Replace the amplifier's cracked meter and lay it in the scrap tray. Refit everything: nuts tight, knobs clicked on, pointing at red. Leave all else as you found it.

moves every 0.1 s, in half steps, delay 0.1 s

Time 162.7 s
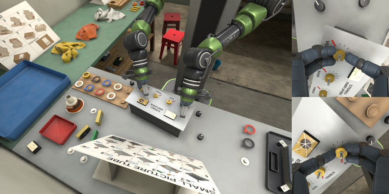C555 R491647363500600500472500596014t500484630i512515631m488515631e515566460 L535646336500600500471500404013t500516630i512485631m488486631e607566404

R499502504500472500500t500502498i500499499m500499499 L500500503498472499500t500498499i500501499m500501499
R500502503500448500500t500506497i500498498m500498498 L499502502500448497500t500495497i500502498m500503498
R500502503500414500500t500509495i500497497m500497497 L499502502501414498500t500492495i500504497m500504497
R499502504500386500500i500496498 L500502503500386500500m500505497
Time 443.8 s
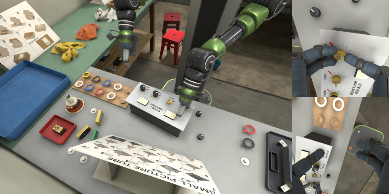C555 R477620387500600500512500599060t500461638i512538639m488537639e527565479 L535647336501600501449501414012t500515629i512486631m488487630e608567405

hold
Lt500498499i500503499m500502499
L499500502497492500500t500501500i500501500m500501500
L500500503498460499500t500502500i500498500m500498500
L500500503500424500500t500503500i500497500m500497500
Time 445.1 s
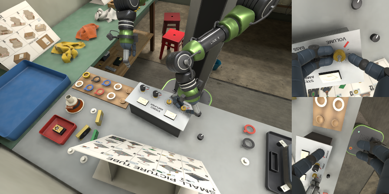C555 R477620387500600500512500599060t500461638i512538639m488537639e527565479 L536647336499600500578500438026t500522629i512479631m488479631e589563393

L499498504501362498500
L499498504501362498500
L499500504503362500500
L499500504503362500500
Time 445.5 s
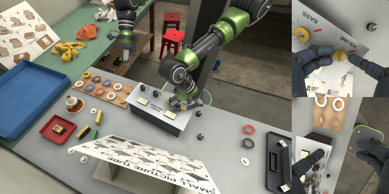C555 R477620387500600500512500599060t500461638i512538639m488537639e527565480 L536647336500600499599500514026t500522629i512479631m488479631e581559384

L499500504502362501500
L499498504500362500500
L499498504500362500500
L498500503502362501500
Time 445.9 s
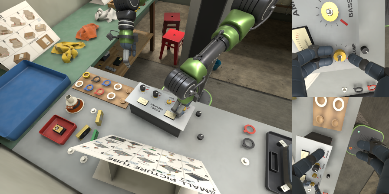C555 R477620387500600500512500599060t500461638i512538639m488537639e527565480 L535647336500600499559501581026t500522629i512479631m488479631e583558380

L499500504502362501500
L500500503502362501500
L499500502500362500500
L499500502499362502500
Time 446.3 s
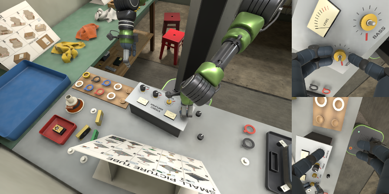C555 R477620387500600500512500599060t500461638i512538639m488537639e527565480 L535646336501600500482500598026t500522629i512479631m488479631e592562384

L498500503499362502500
L499500504499362502500
L500500503499362502500
L499502502497362500500
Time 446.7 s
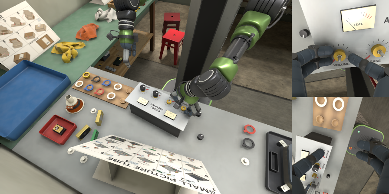C555 R477620387500600500512500599060t500461638i512538639m488537639e527565479 L535646336501600501416500555026t500522629i512479631m488479631e601565394

L499502502497366500500
L499502502496372499500
L499500502494392501500
L497500500496432502500
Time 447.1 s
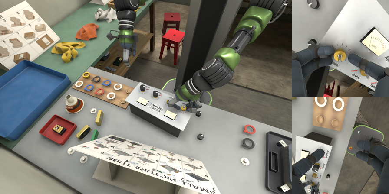C555 R477620387500600500512500599060t500461638i512538639m488537639e527565479 L535647336501600502402502480026t500522629i512479631m488479631e607566403

L497500500496468502500
L499500502
hold
hold
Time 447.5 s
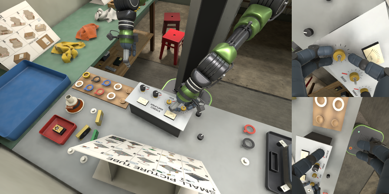C555 R477620387500600500512500599060t500461638i512538639m488537639e527565479 L535646336500600500409500460026t500522629i512479631m488479631e608567404

L499500504500502500500t500498501i500503500m500503500
L499500504500504500500t500496501i500505500m500505500
L500500503500506500500t500495500i500505500m500505500
L499500502500506500500t500495500i500505500m500505500
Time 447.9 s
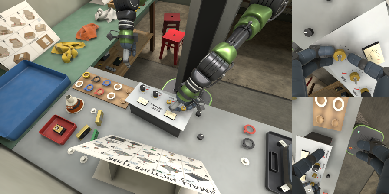C555 R477620387500600500512500599060t500461638i512538639m488537639e527565479 L535646336500600500408500461020t500520630i512482631m488482631e609567404

L499500502500506500500t500495500i500505500m500505500
L499502504500510500500t500499500i500505500m500505500
L499502504498528499500t500499499i500501499m500501499
L499502504498552499500t500496497i500502498m500503498
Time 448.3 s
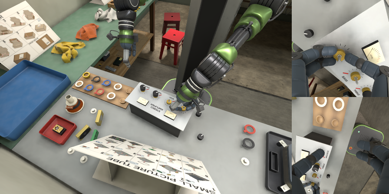C555 R477620387500600500512500599060t500461638i512538639m488537639e527565479 L535646336500600500406500465014t500517630i512486631m488486631e608567404

L499502504500586500500t500493495i500504497m500504497
L499502504500614500500t500492496
L498500503502632501500t500493497i500505498
L499500504502640501500
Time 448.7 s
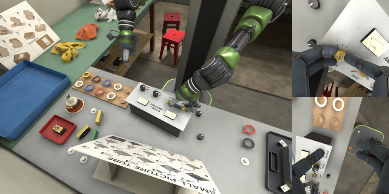C555 R477620387500600500512500599060t500461638i512538639m488537639e527565479 L535647336501600500401501515012t500515628i512486630m488487630e604566398

L500500503502642501500m500504498
L500500503502642501500t500495498
L500500503502642501500
L500500503501642498500
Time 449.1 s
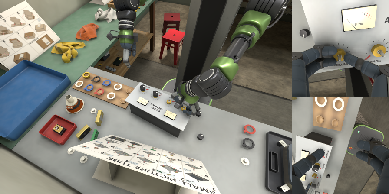C555 R477620387500600500512500599060t500461638i512538639m488537639e527565479 L535646336500600499444500583012t500515629i512486631m488486630e595563387

L500500503501642498500
L500500503500642497500
L500500503501642498500
L500500503500644497500
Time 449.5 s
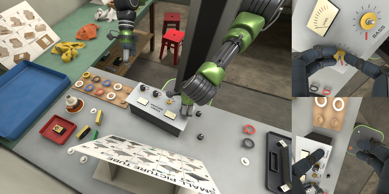C555 R477620387500600500512500599060t500461638i512538639m488537639e527565479 L535647336499600500523500597012t500515629i512486631m488486630e585559380

L502500501500644497500
L500500503498644499500
L499502502498642499500
L499502502498642499500
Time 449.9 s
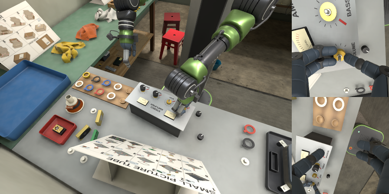C555 R477620387500600500512500599060t500461638i512538639m488537639e527565480 L536647336499600501588500548012t500515629i512486631m488486630e581558382

L499502502497644498500
L499502502496644499500
L499502502497644500500
L499502502497644500500
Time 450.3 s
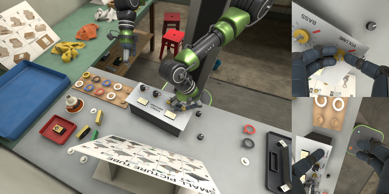C555 R477620387500600500512500599060t500461638i512538639m488537639e527565480 L536647336499600501595501468011t500515629i512486631m488486630e587562391

L499502502497644500500
L499500502497644500500
L499500502496644502500
L499502502496642502500
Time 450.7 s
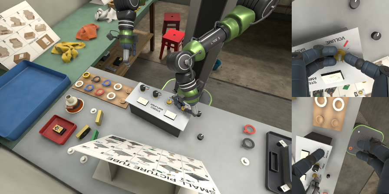C555 R477620387500600500512500599060t500461638i512538639m488537639e527565480 L535647336501600502540502408011t500515629i512486631m488486630e598565399

L498502503496634502500i500506496m500505497
L499502504498626503500
L499500502498600503500
L499500502496560505500
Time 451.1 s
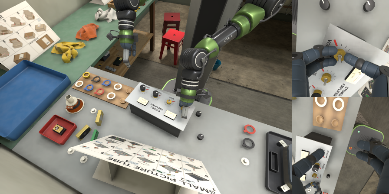C555 R477620387500600500512500599060t500461638i512538639m488537639e527565479 L535647336502600502465503406011t500515629i512487630m488487630e607566404

hold
hold
hold
hold
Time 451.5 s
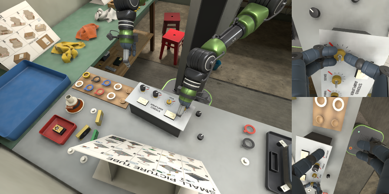C555 R477620387500600500512500599060t500461638i512538639m488537639e527565479 L535647336501600501449501414012t500515629i512486630m488486630e608567405

Lt500498499i500503498m500502498
L499500502499492502500t500501500i500501500m500501500
L500500503500460500500t500502500i500498500m500498500
L500500503500424500500t500503500i500497500m500497500
L499502502498392499500t500503500i500495500m500496500
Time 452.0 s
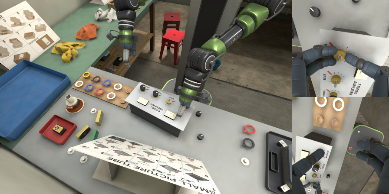C555 R477620387500600500512500599060t500461638i512538639m488537639e526565479 L536647336501600501459501409015t500517629i512486630m488485630e607566404

L499502502497376500500t500504500i500494500m500494500
L497500500496366499500t500505500
L497498500496364499500t500503500
L497498500498362499500
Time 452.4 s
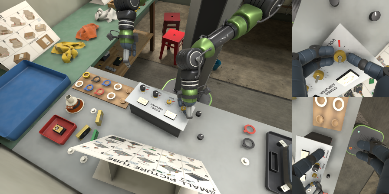C555 R477620387500600500512500599060t500461638i512538639m488537639e527565479 L536647336499600501529501404025t500522629i512480630m488480630e598565399

L498498503500362497500
L499500504501362498500
L499500504501362498500
L499500504501362498500
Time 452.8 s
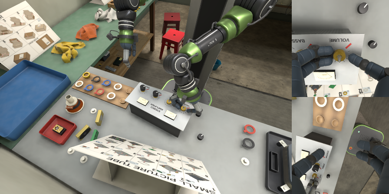C555 R477620387500600500512500599060t500461638i512538639m488537639e527565479 L536647336499600500589500455027t500523629i512479630m488479630e586562390

L499498502501362498500
L498498503501364498500
L499498504502364501500
L499500504502362501500
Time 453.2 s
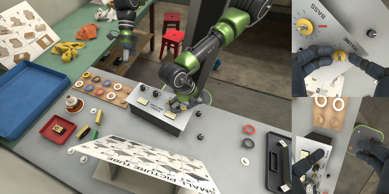C555 R477620387500600500512500599060t500461638i512538639m488537639e527565480 L536647336500600499594500533027t500523629i512479630m488479630e581558382

L499500504502362501500
L499500502500362500500
L499500502500362500500
L499500504500362500500
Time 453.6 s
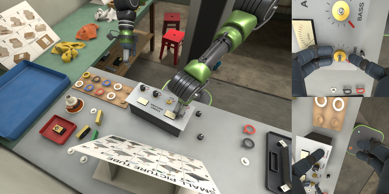C555 R477620387500600500512500599060t500461638i512538639m488537639e527565480 L535647336500600499541501591027t500523629i512479630m488479630e585559380

L499500504502362501500
L499500504500362503500
L500500503499362502500
L500500503499362502500
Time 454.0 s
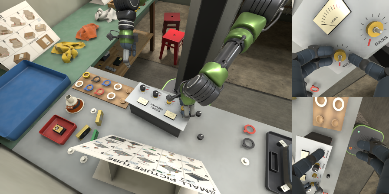C555 R477620387500600500512500599060t500461638i512538639m488537639e527565480 L535647336501600500463500593027t500523629i512479630m488479630e594563386

L499500502499362502500
L499500502499362502500
L499502502497362500500
L499502502497366500500
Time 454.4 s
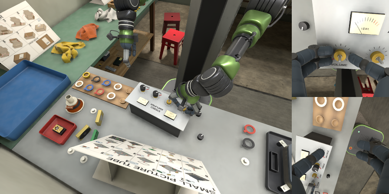C555 R477620387500600500512500599060t500461638i512538639m488537639e527565479 L535647336501600501407500537027t500523629i512479630m488479630e603566397

L499502502497372500500
L499500502496392502500
L497498500496432502500
hold
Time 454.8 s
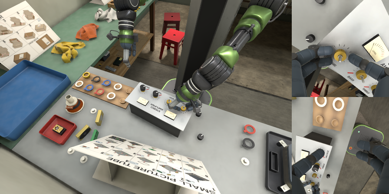C555 R477620387500600500512500599060t500461638i512538639m488537639e527565479 L535647336500600502406501467027t500523629i512479630m488479630e608567404

L499500502497490500500
L500502503498498499500
hold
Lt500498500i500502500m500502500
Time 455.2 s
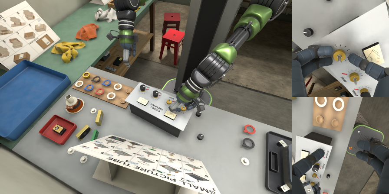C555 R477620387500600500512500599060t500461638i512538639m488537639e527565479 L535647336500600501408500460027t500523629i512479630m488479630e608567404

L499500504498502499500t500496500i500505500m500505500
L499500504500504500500
L498500503500506500500t500496500i500505500m500505500
L498500503500506500500t500496500i500505500m500505500
